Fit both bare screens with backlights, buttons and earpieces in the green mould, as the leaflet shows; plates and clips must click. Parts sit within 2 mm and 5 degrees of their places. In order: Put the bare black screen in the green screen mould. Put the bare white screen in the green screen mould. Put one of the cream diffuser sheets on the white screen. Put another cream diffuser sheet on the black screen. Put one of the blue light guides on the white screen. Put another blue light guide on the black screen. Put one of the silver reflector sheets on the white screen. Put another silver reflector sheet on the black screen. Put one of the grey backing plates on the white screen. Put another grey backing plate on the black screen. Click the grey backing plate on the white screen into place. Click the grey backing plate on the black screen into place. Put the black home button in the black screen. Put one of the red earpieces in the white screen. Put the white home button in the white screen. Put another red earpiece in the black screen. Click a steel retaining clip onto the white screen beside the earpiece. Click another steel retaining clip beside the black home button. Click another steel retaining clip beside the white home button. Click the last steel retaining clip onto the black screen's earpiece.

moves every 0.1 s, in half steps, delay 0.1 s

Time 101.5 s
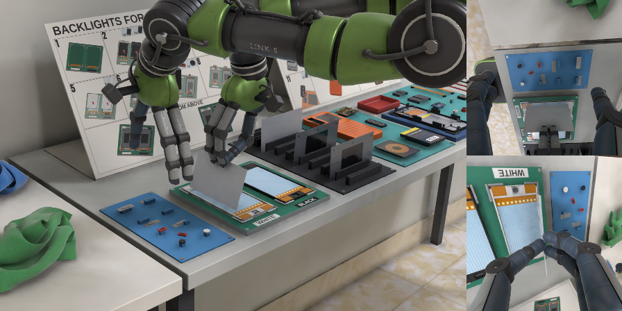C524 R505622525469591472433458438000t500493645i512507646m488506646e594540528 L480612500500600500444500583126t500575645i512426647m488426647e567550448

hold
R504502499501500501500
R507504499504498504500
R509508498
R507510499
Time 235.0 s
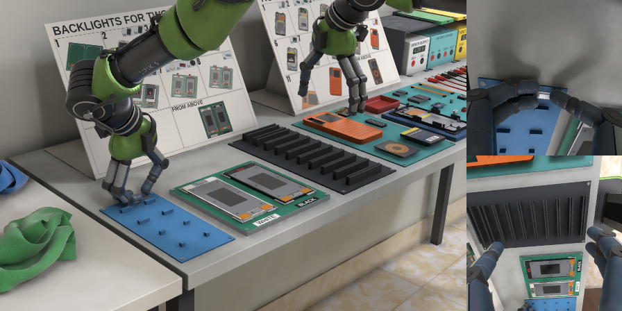C524 R555611572500600500568500427115t500434646i512565647m488565647e646551524 L469644529506600507566491575012t500515629i512486630m488486630e511534479

Lt500496500i500504501m500503501
Lt500495500m500504501
Lt500495500i500505500
L504500499t500500499i500506500m500505500
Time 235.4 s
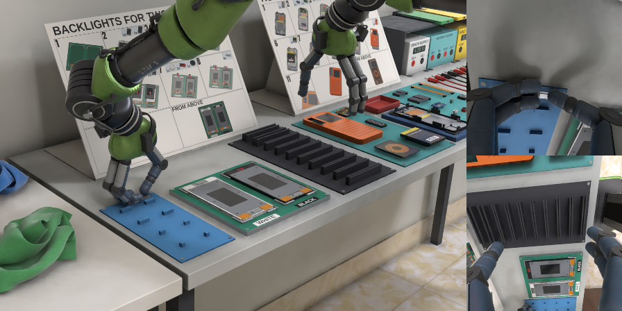C524 R555611572500600500568500427115t500434646i512565647m488565647e646551524 L469644529506600507566491575006t500512630i512490631m488488631e511534479

Li500505500m500500499
Lt500498499i500500499m500501499
Lt500495498i500500498m500501499
Lt500495498m500503499
Li500501499
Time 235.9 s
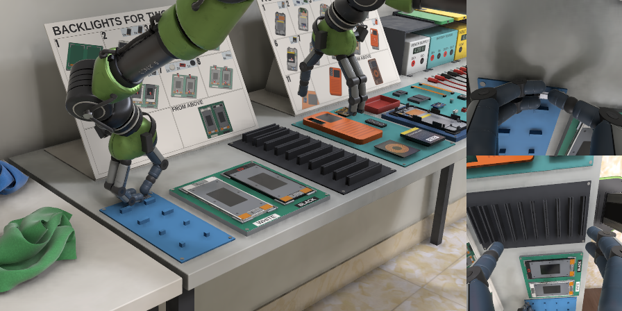C524 R555611572500600500568500427115t500434646i512565647m488565647e646551524 L469644529506600507566491575005t500512629i512493629m488488630e511534479

L501494499
L504484499
L508462503
L521444511
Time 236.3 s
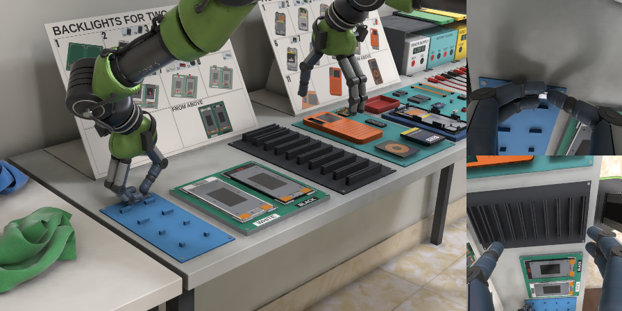C524 R555611572500600500568500427115t500434646i512565647m488565647e646551524 L469642529506600507566491575004t500512629i512494629m488488631e515537477

L553448530499504501500
L587466553497506503500
L610484570497508503500
L619494576497508503500
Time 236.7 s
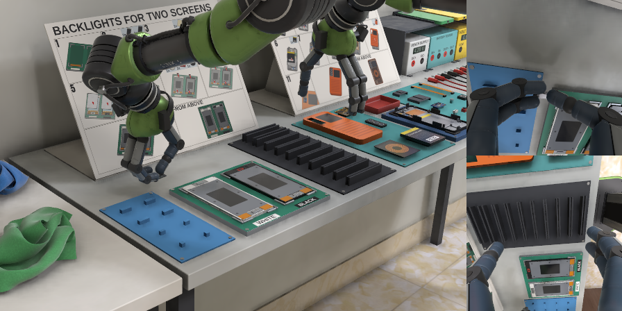C524 R555610572500600500568500427115t500434646i512565647m488565647e646551524 L481635536505600505568493573004t500512629i512494629m488488631e528544474

L619498576499508501500
L619500576500508503500
L616500573500508503500
L609500568500506503500
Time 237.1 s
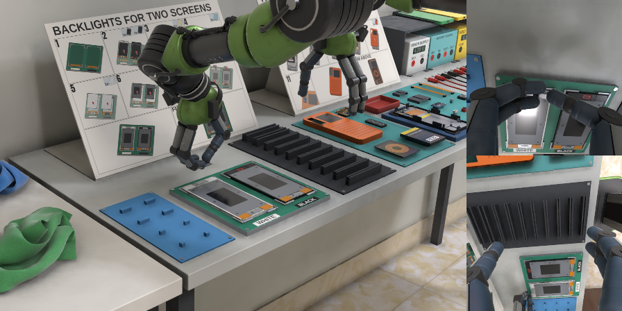C524 R555611572500600500568500427115t500434646i512565647m488565647e646551524 L500635550503600503571495570004t500512629i512494629m488488631e538546475

L586510552499506501500
L558520533
L529520517
hold
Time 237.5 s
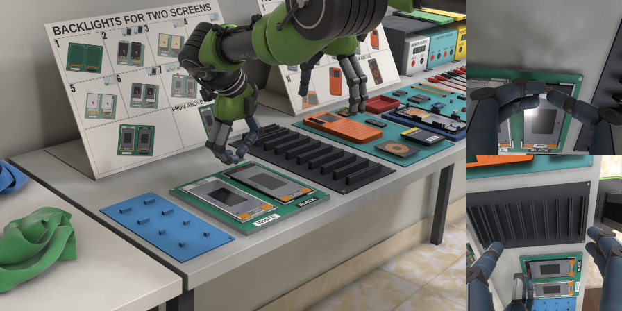C524 R555611572500600500568500427115t500434646i512565647m488565647e646551524 L512638557503600502573497568004t500512629i512494629m488488631e541546478

hold
hold
L501498499
hold
L500502500500494500500t500497499m500505497
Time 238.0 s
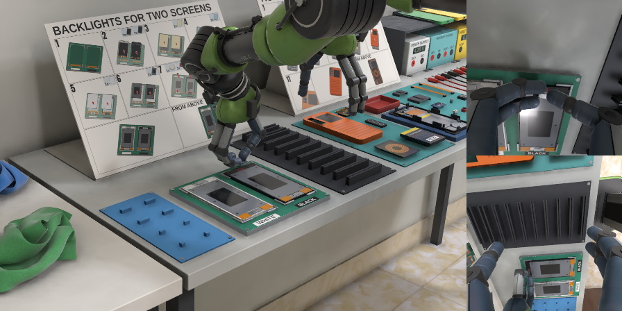C524 R555611572500600500568500427115t500434646i512565647m488565647e646551524 L512639557503600503573496568004t500512629i512494629m488488631e541546478

L499508499500486500500
L497512497500482500500
L499514496
L500514497501494501500
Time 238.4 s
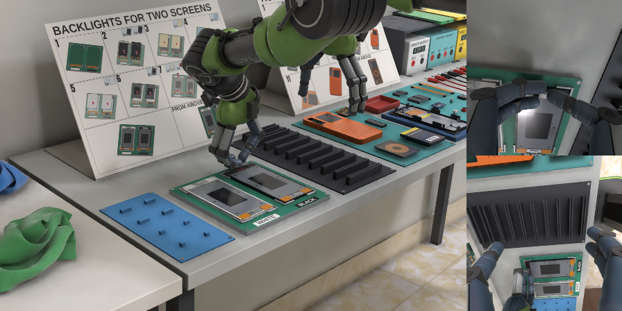C524 R555611572500600500568500427115t500434646i512565647m488565647e646551524 L512640557503600503568496573004t500512630i512494629m488488631e541546478

L501514499
L501518499
L500522497
L500526497
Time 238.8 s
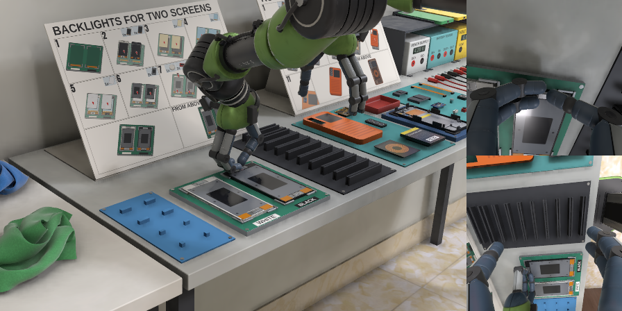C524 R555610572500600500568500427115t500434646i512565647m488565647e646550524 L512642557502600503567496574004t500511628i512494629m488487630e540545479

Lt500497499m500505499
L500524497
hold
L499518496
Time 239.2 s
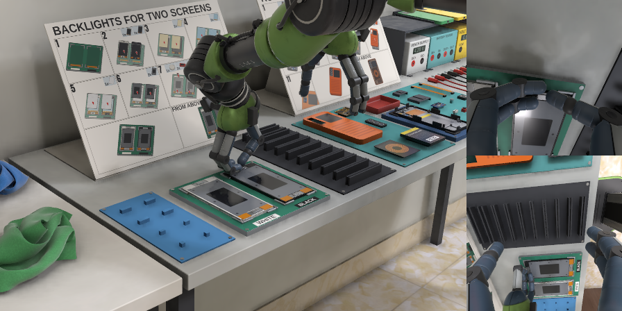C524 R556610572500600500568500427115t500434646i512565647m488565647e646551524 L512642557502600503567496574004t500511627i512494629m488486629e540545480

L499506496
L499500496t500499500m500503500
L499496496t500500499m500500499
L500494497t500501499i500498500m500498499
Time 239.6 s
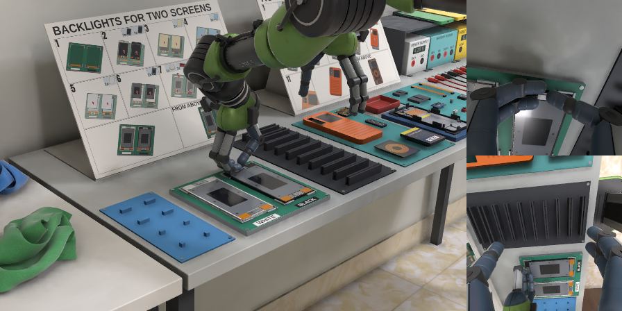C524 R555611572500600500568500427115t500434646i512565647m488565647e646551524 L512642557502600503567496574004t500511627i512494629m488487629e540546479

Lt500503500i500497500m500496500
L503490497i500497500m500498500
L503484497t500503501i500493501m500500501
L502470496t500505501i500490501m500498501
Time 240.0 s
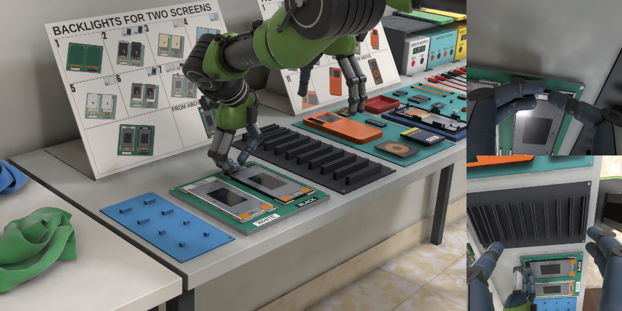C524 R555611572500600500568500427115t500434646i512565647m488565647e646551524 L512641557502600503567496574009t500514627i512491629m488484629e541546478

L500450497t500505502m500498502
L489432491t500507502i500492501m500495502
L470414482501502499500m500496501
L446414465501504499500t500506500i500494500m500494500
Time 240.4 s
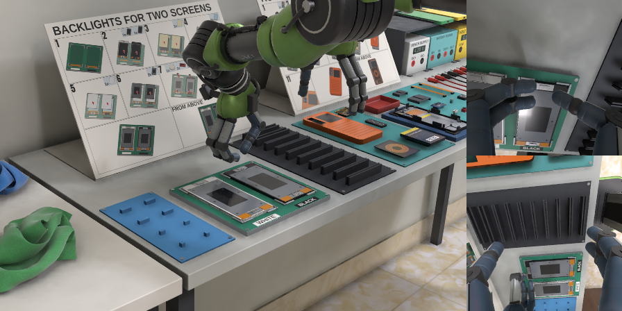C524 R555611572500600500568500427115t500434646i512565647m488565647e646551524 L511632556502600503567496574023t500520629i512480630m488481631e543548473

L426422452503508497500i500496500
L415438443502510496500t500506500i500494500m500494500
L410448441503510494500i500496500
L419458447502508496500t500506500i500495500m500494500
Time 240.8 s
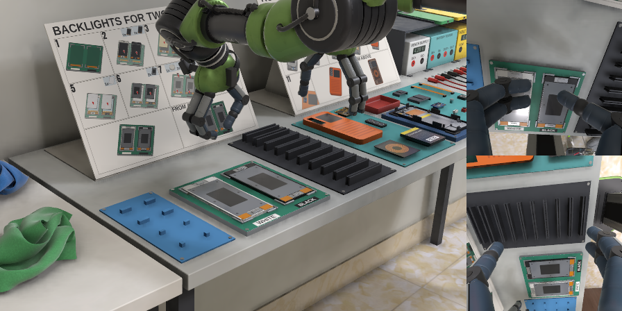C524 R555611572500600500568500427115t500434646i512565647m488565647e646551524 L499620549504600505570493571035t500527629i512474631m488475631e540548470

L434466458503506497500t500504500i500496500
L456476473501504499500
hold
L495494494
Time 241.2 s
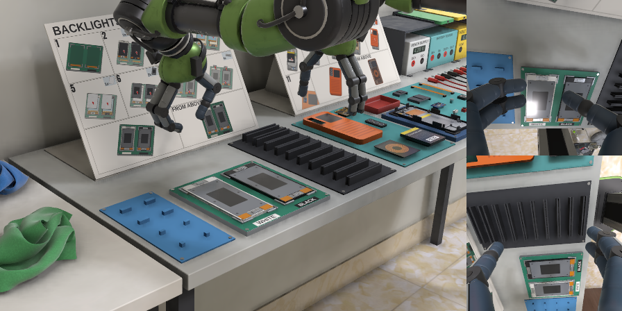C524 R555611572500600500568500427115t500434646i512565647m488565647e646551524 L488614542506600507573491568044t500531629i512470631m488470631e536547470

hold
hold
hold
hold
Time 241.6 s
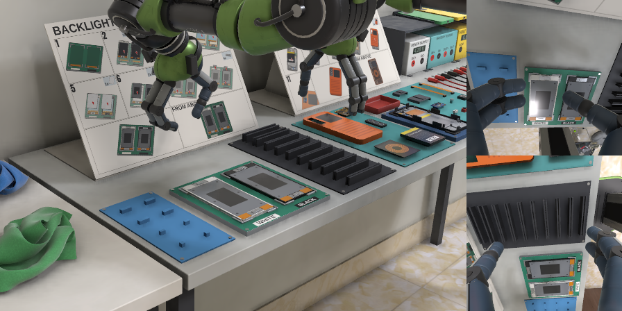C524 R555611572500600500568500427115t500434646i512565647m488565647e646551524 L487614542506600506573491568044t500531629i512470631m488470631e536547470

hold
hold
hold
hold
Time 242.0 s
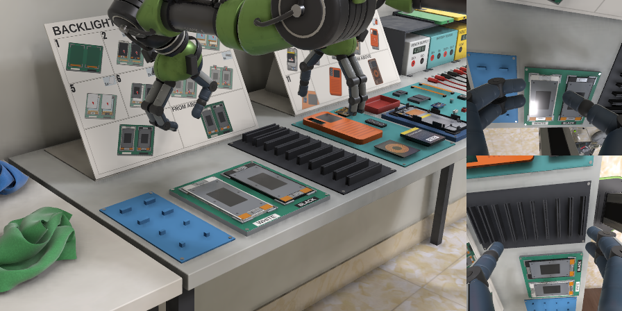C524 R555611572500600500568500427115t500434646i512565647m488565647e646551524 L487614542506600506573491568044t500531629i512470631m488470631e536547470

done
